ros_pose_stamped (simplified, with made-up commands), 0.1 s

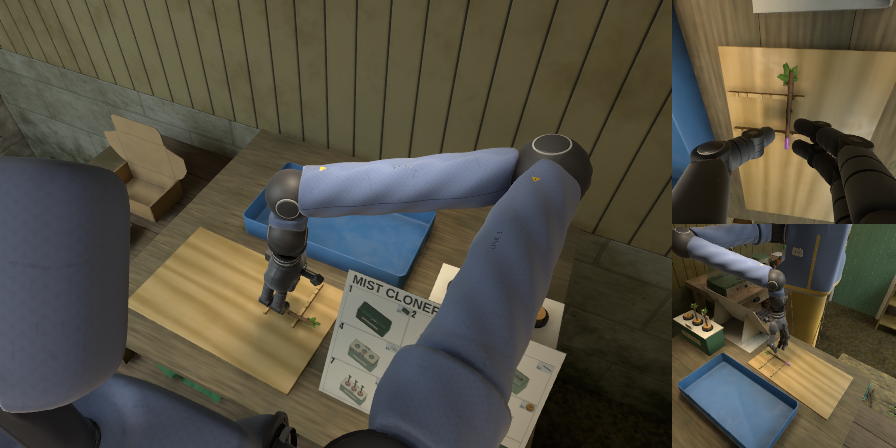R 601 16 101, 15 14 -98, -94 34 -9, 23, tips 0 -23 177, 15 22 178, -15 22 178. Base. Camera -39 -230 1068, 67 13 -74, 18 -98 -1
pose: {position: {x: 0.6012, y: 0.0161, z: 0.1011}, orientation: {x: -0.575, y: 0.812, z: 0.014, w: 0.099}}
gripper: {position: 0.0226}
thumb: {thumb_x: 0.0000, thumb_y: -0.0232, thumb_z: 0.1768}
index: {index_x: 0.0152, index_y: 0.0218, index_z: 0.1785}
middle: {middle_x: -0.0152, middle_y: 0.0218, middle_z: 0.1783}
base: {forward: 0.0000, left: 0.0000, turn_left: 0.000}

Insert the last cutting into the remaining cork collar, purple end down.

pose: {position: {x: 0.6017, y: 0.0171, z: 0.0950}, orientation: {x: -0.575, y: 0.812, z: 0.017, w: 0.096}}
gripper: {position: 0.0224}
thumb: {thumb_x: 0.0000, thumb_y: -0.0236, thumb_z: 0.1767}
index: {index_x: 0.0152, index_y: 0.0219, index_z: 0.1784}
middle: {middle_x: -0.0152, middle_y: 0.0219, middle_z: 0.1782}
